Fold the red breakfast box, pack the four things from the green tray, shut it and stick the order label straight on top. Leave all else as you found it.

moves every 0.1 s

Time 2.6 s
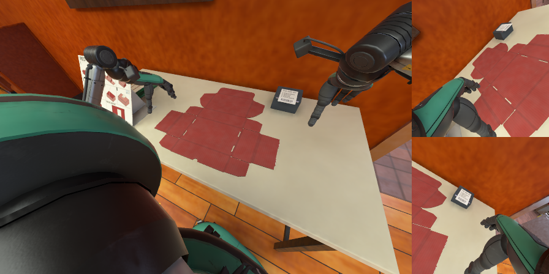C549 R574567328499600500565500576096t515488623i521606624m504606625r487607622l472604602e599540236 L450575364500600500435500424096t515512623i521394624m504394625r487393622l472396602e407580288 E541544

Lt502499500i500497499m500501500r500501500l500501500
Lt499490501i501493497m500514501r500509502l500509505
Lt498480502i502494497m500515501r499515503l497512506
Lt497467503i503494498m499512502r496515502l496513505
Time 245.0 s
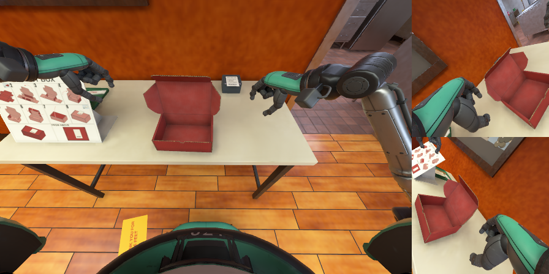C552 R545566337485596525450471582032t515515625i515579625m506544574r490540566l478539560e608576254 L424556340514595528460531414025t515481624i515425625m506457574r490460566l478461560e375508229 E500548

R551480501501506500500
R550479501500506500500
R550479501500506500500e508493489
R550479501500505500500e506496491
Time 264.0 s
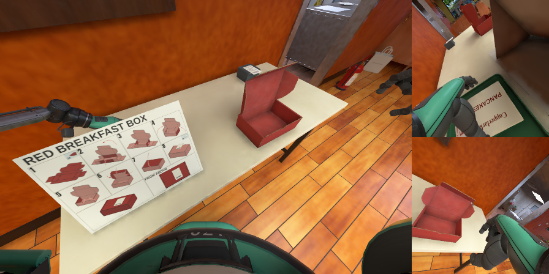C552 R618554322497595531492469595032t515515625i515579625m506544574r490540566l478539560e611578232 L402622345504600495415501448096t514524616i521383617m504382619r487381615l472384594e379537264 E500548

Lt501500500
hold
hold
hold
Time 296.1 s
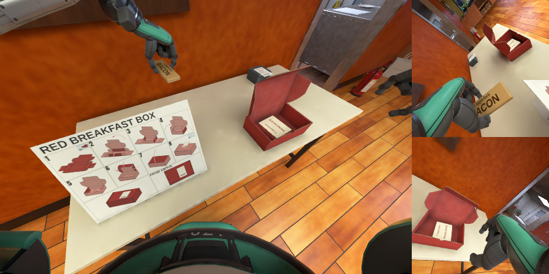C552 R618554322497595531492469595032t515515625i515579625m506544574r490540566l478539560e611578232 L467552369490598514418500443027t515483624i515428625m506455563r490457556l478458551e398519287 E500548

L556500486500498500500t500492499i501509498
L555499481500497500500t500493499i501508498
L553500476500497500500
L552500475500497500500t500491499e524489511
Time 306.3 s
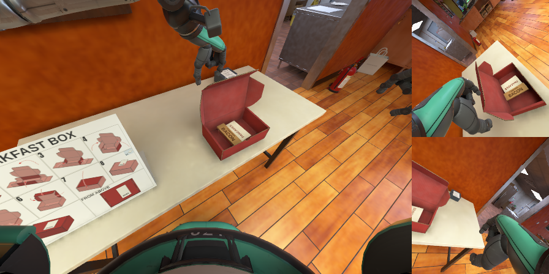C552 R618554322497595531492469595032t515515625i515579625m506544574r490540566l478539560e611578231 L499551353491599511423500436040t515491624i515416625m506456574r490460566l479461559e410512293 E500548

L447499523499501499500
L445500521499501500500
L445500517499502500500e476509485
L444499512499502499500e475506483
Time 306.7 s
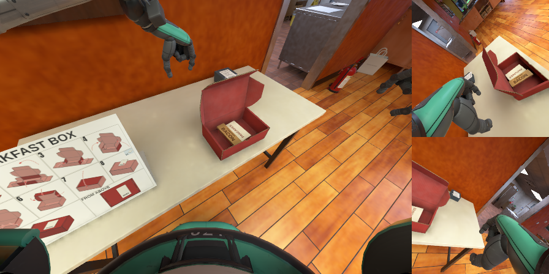C552 R618554322497595531492469595032t515515625i515579625m506544574r490540566l478539560e611578232 L476551362492599510421500438040t515491624i515416625m506456574r490460566l479461559e399518287 E500548

L443499508e477506481
L443500506499501499500e478508480
L443500505e482506483
L442500501499501500500
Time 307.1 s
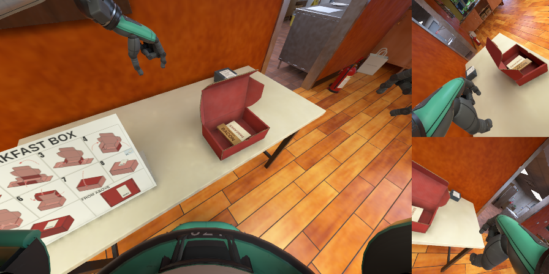C552 R618553322497595531492469595032t515515625i515579625m506544574r490540566l478539560e611578232 L452551364494599509420501440040t515491624i515416625m506456574r490460566l479461559e390520279 E500548

L442499495499501500500
L443499491499502499500
L443500490
L444500487499501500500
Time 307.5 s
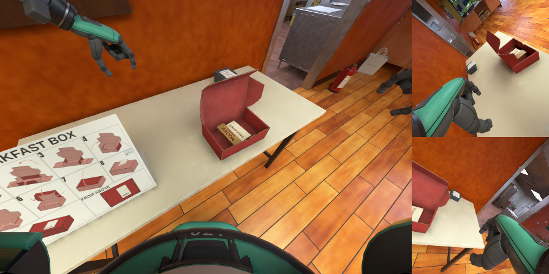C552 R618553322497595531492469595032t515515625i515579625m506544574r490540566l478539560e611578232 L428551361495599509419501441040t515491624i515416625m506456574r490460566l479461559e382524270 E500548

L446501484498501500500e487502478
L447502480498502500500e488502476
L447503477e488503474
L447503476499501499500
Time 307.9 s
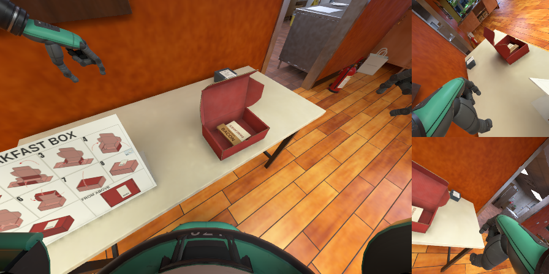C552 R618554322497595531492469595032t515515625i515579625m506544574r490540566l478539560e611578232 L405552353495600507418500443040t515491624i515416625m506456574r490460566l479461559e377525259 E500548

L451502478499501499500
L469502486
L489501495
L500500500
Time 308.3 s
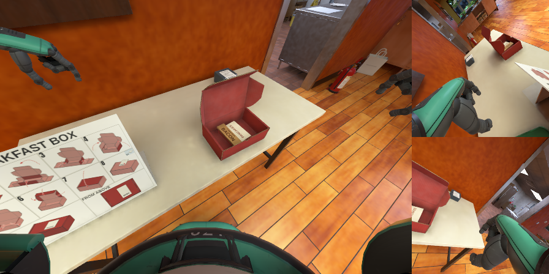C552 R618554322497595531492469595032t515515625i515579625m506544574r490540566l478539560e611578232 L392553347497600507418501443040t515491624i515416625m506456574r490460566l479461559e375527253 E500548

hold
hold
hold
L500499499
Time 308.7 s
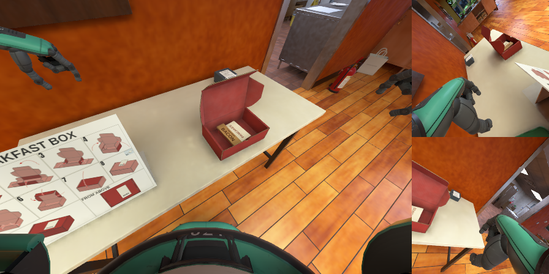C552 R618554322497595531492469595032t515515625i515579625m506544574r490540566l478539560e611578232 L392553347496600506418500443040t515491624i515416625m506456574r490460566l479461559e375527253 E500548

hold
L500499500
L500499500
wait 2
B499502501
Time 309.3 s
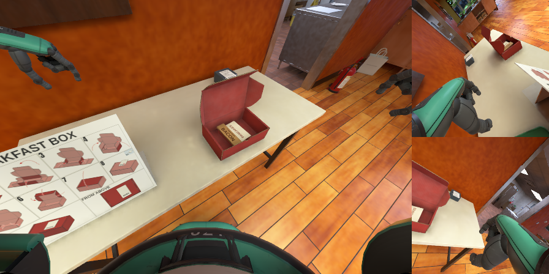C552 R618554322497595531492469595032t515515625i515579625m506544574r490540566l478539560e611578232 L392553347496600506418500443040t515491624i515416625m506456574r490460566l479461559e375527253 E500548

B497508506
B495517513
B492526521
B488533526
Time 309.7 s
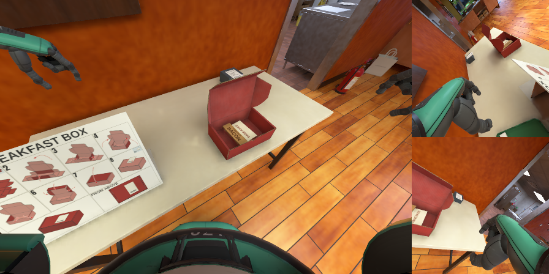C552 R618554322497595531492469595032t515515625i515579625m506544574r490540566l478539560e610578231 L392552347496600506418500443040t515491624i515416625m506456574r490460566l479461559e373527253 E500548

B486539531
B485544534
B484546536
B483546536
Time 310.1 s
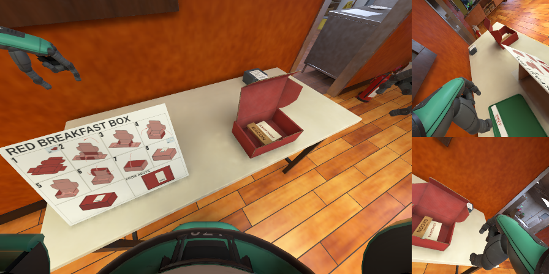C552 R618554322497595531492469595032t515515625i515579625m506544574r490540566l478539560e611578231 L392553347496600506418500443040t515491624i515416625m506456574r490460566l479461559e374527253 E500548

B484543534
B486539531
B489534526
B491527521
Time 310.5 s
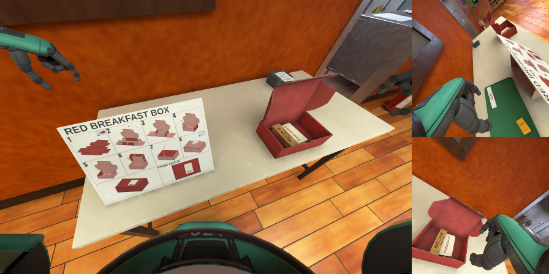C552 R618553322498595531492469595032t515515625i515579625m506544574r490540566l478539560e612578232 L392553347497600506418501443040t515491624i515416625m506456574r490460566l479461559e375527254 E500548

B494517514
B497508506
hold
hold
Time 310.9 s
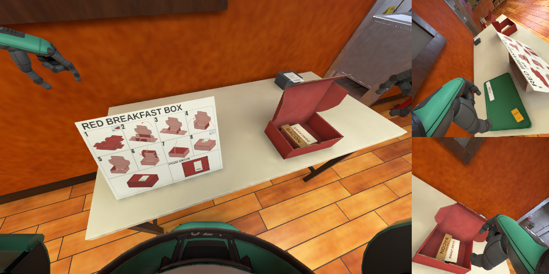C552 R618554322498595531492469595032t515515625i515579625m506544574r490540566l478539560e612578232 L392553347496600506418501443040t515491624i515416625m506456574r490460566l479461559e375527253 E500548

hold
hold
hold
hold
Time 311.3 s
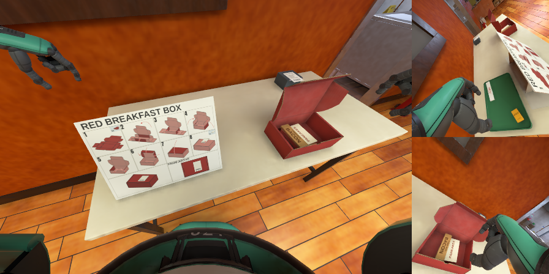C552 R618554322497595531492469595032t515515625i515579625m506544574r490540566l478539560e611578232 L392553347496600506418500443040t515491624i515416625m506456574r490460566l479461559e375527253 E500548

hold
hold
L501523499t499503500i500496500
L502547498
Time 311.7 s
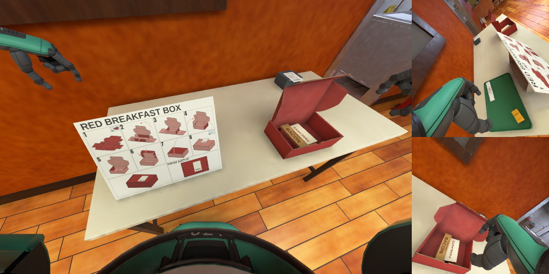C552 R618554322497595531492469595032t515515625i515579625m506544574r490540566l478539560e611578232 L392556347496600506418500443041t515492624i515415625m506456574r490460566l479461559e374527253 E500548

L502560498t500503500
L503559499
L503558498
L503558498
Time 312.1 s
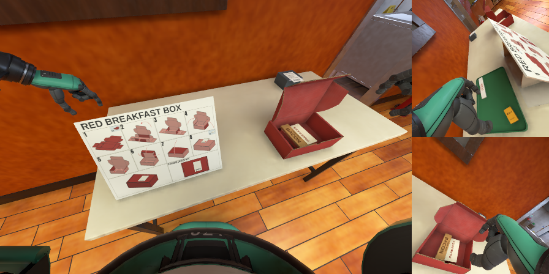C552 R618554322497595531492469595032t515515625i515579625m506544574r490540566l478539560e611578232 L393581346496600506417500444045t515494624i515412625m506456574r490460566l479461559e373532250 E500548

L503558498
L503558498500499499500
L503558498
L502554498e503508509
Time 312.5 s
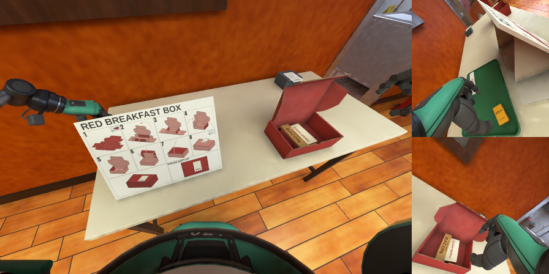C552 R618554322497595531492469595032t515515625i515579625m506544574r490540566l478539560e611578232 L394605345496600505418500443045t515494624i515412625m506456574r490460566l479461559e374536251 E500548

L502535499
hold
L500500500
hold
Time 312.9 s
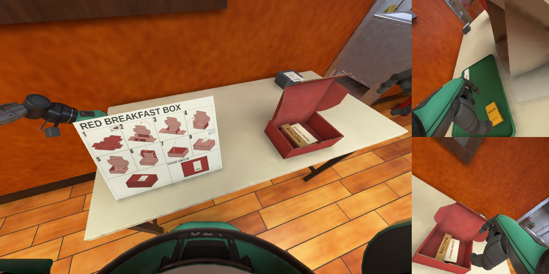C552 R618553322497595531492469595032t515515625i515579625m506544574r490540566l478539560e611578232 L395614345496600506418500443045t515494624i515412625m506456574r490460566l479461559e375537253 E500548

L499501500t500501500i500499500
L498512501500501500500
L496524503t500501500
L495531503500501500500i500499500
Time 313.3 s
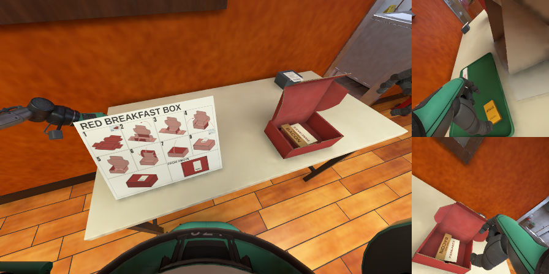C552 R618553322497595531492469595032t515515625i515579625m506544574r490540566l478539560e611578232 L394618346496600506417500444046t515495624i515411625m506456574r490460566l479461559e376539256 E500548

L494530503
L496525502
L499519501
L500515500
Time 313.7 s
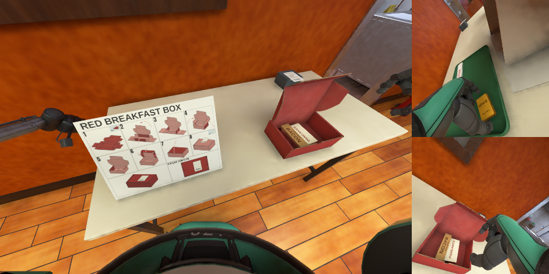C552 R618553322497595531492469595032t515515625i515579625m506544574r490540566l478539560e611578232 L392629347496600506417500444047t515495624i515411625m506456574r490460566l479461559e378543260 E500548

L500514499
L500510499
hold
Li501500500
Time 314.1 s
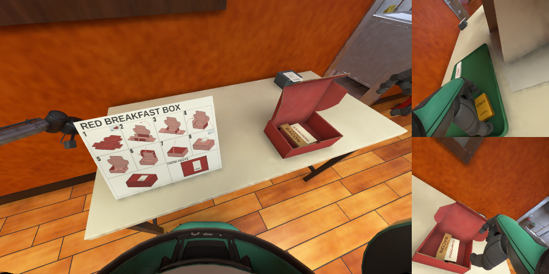C552 R618554322497595531492469595032t515515625i515579625m506544574r490540566l478539560e611578232 L392631347495600506417500444048t515497624i514411625m506456574r490460566l479461559e378544261 E500548

hold
L499508498t500496500i501503500
L499504498t499494500i500506500
L499500498
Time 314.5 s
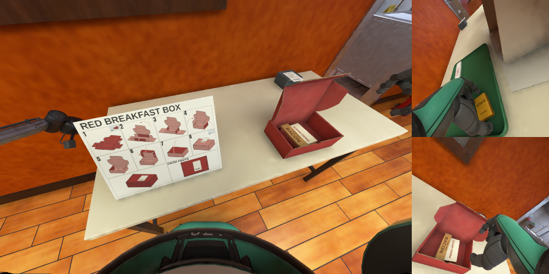C552 R618554322497595531492469595032t515515625i515579625m506544574r490540566l478539560e611578232 L392631347495600506417499444046t515495624i514412625m506456574r490460566l479461559e378544260 E500548

Lt500494500
Lt500495500i500506500
L500500500t500495500i500506500
Lt500495500
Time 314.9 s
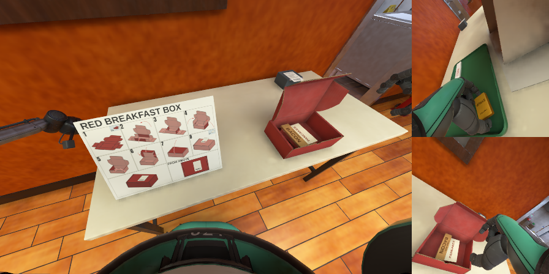C552 R618553322497595531492469595032t515515625i515579625m506544574r490540566l478539560e611578232 L392630347496600506417500444037t515490624i515420625m506456574r490460566l479461559e378544260 E500548

Lt500495500i500505500
Li500505500
Lt501500500i501500500
Lt501493500i501506500m500500499r500500499
L500499500t501486499i502513498m500500497r500500497l500500498
L500490500t501480498i502519497
L500479500m500500497r500500497l501500497
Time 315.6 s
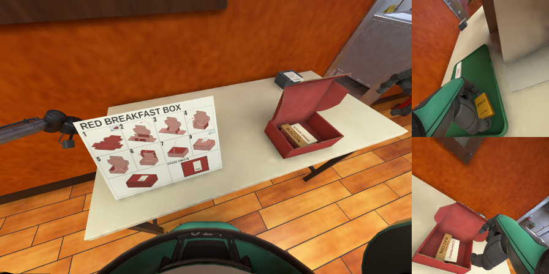C552 R618553322497595531492469595032t515515625i515579625m506544574r490540566l478539560e611578232 L392629346496600506417500444033t515488624i515423625m506456572r490460564l479461558e378543259 E500548

L499463502t501480497i502519496m500500497r500500497
L499451504500501500500m500500497l501499498
L498444504m500500497r500500497l500500498e495482491
L499442503m500500497r500500497l500500498e496482492
